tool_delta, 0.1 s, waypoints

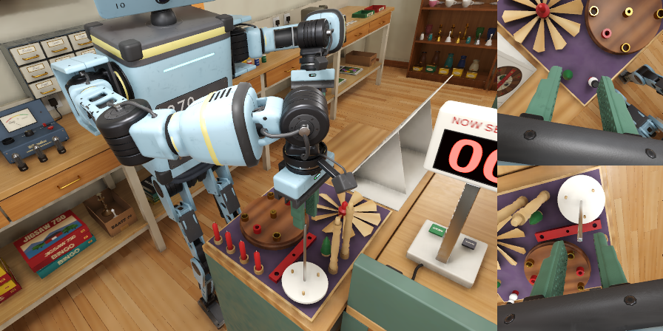R 64 416 407, 1 100 1, -69 1 -73, 30. L 134 391 759, -6 93 -35, -99 0 17, 39. Base. Camera 665, -6 58 81, 99 10 0

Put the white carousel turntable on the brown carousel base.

R499500531 L500501500501499499500 B500499500
